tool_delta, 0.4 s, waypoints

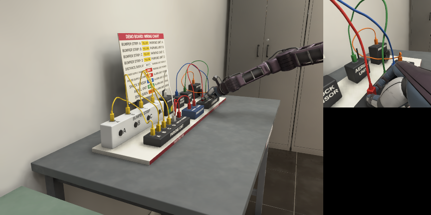R 223 328 1415, -73 65 21, 21 -8 97, 1, tips 16 29 104, 13 48 105, 5 38 53, -8 37 47, -19 35 43. Base. Camera 396, 0 26 97, 100 1 0

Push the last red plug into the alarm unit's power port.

R492498508501499500499t500534481i508465476m500500500r500499500l500500501 B500500500
